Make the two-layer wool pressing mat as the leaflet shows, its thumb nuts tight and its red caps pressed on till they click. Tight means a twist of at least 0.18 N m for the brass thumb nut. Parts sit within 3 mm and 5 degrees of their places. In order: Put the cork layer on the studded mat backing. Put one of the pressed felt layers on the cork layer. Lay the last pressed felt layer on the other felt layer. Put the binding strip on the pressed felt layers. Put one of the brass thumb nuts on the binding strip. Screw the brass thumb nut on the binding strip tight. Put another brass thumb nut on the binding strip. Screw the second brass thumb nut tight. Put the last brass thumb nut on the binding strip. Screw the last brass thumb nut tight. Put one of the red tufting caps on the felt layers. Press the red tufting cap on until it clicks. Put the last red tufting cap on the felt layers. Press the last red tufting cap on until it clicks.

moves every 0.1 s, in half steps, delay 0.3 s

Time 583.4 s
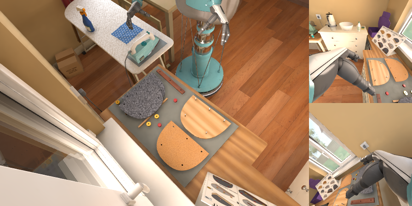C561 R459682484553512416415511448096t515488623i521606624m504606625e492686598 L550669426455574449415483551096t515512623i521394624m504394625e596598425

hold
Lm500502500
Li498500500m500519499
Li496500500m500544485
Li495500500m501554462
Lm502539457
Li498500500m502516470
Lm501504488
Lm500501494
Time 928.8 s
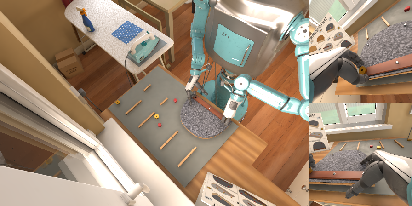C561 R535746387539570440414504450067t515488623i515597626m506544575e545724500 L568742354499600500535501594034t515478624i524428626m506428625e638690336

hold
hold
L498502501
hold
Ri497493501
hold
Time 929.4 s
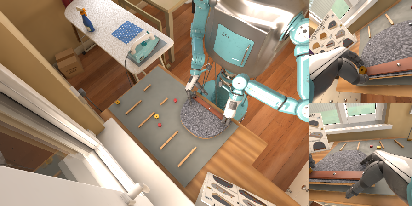C561 R535746387539570440414504450067t515488623i515597626m506544575e545724500 L568743354500600499532501595034t515478624i524428626m506428625e637691337

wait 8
Ri497494501
hold
hold
Ri497495500
hold
Ri496496500
Lt500499500i500502500m500501500
L497500499t500493500i500506500m500507500
L497498497t500490500m500510500
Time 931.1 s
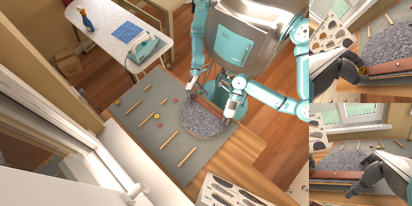C561 R535746387539570440414504450067t515488623i516597626m506544575e545724500 L568743354500600499532501595034t515478624i524428626m506428625e636691337

Lt500496500i500506500m500504500
Li500502500
L499500498500512500500t501493498i500503499m500503499
L499502498500530500500t502487496i499505498m500506498
L500502500500562500500t502482494i499507497m500508496
L499500498502590499500i499507498m500508497
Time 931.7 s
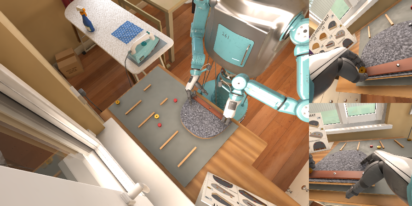C561 R535746387539570440414504450067t515488623i515597626m506544575e545724500 L567743354500600499532501595023t515473625i524436626m506434625e636691337

L501500497502608499500t499483495i499507498m500509497e578420478
L501500497500612500500
L502500499500604500500m500508497
L501500497502594499500
L499500498503586501500e497446484
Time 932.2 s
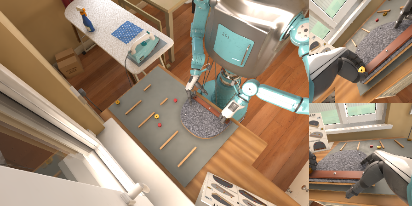C561 R535746387539570440414504450068t515488623i515598626m506544575e545724500 L568743354501600500581499559018t518470624i523439624m506436625e650679333

L499500498503576501500
L498500496501568502500
L498500496500564500500t497483495
L498500496500564500500
L496500495500566500500
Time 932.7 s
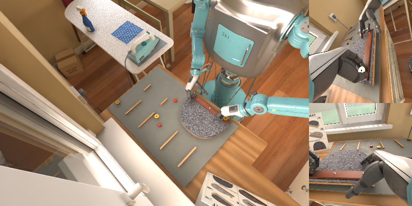C561 R535746387539570440414504450068t515488623i515597626m506544575e545724500 L568743355501600500598499480018t517470624i523439624m506436625e654665329

Ri497495500 L497500497500568500500e468520497
L497500497502576499500
L497500499502594499500
L497500499502608499500
Ri497494501 L496500500502612499500
